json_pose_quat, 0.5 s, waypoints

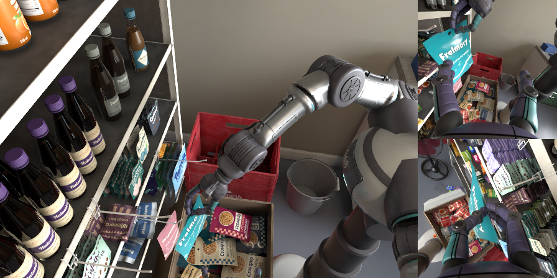R 435 151 1199, 53 45 -72, 84 -36 39, 0, tips 0 -4 96, 8 3 96, -8 5 97. L 336 256 1186, 18 -97 -18, -98 -20 9, 83, tips 0 50 96, 8 -49 97, -8 -49 97. Camera 340 453 1790, 13 -64 -76, -98 -19 0
{"right": {"position": [0.435, 0.151, 1.199], "rotation": [0.020, -0.735, -0.564, -0.375], "gripper": 0.000, "thumb": [0.000, -0.004, 0.096], "index": [0.008, 0.003, 0.096], "middle": [-0.008, 0.005, 0.097]}, "left": {"position": [0.336, 0.256, 1.186], "rotation": [0.432, 0.610, -0.464, 0.475], "gripper": 0.083, "thumb": [0.000, 0.050, 0.096], "index": [0.008, -0.049, 0.097], "middle": [-0.008, -0.049, 0.097]}}

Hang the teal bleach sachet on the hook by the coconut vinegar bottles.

{"right": {"position": [0.440, 0.152, 1.200], "rotation": [0.040, -0.746, -0.548, -0.376], "thumb": [0.000, 0.001, 0.093], "index": [0.008, 0.000, 0.095], "middle": [-0.008, 0.000, 0.095]}, "left": {"position": [0.336, 0.256, 1.185]}}
